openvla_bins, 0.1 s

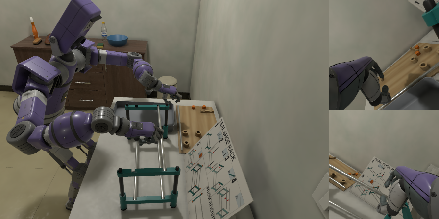R -46 126 859, 31 69 65, 94 -31 -12, 15, tips 18 26 107, 18 68 108, 6 43 74, -10 40 66. L 55 -38 1316, 27 73 62, -96 20 18, 12, tips 18 -28 107, 18 -66 108, 6 -43 74, -10 -40 66. Base. Camera 830, 4 -83 -56

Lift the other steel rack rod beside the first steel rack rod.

128 128 128 128 128 128 40 128 128 128 128 128 128 128 128 128 128 128 128 129 129 132 129 128 127 33 128 128 128 128 128 128 128 128 128 128 128 128 128 128 128
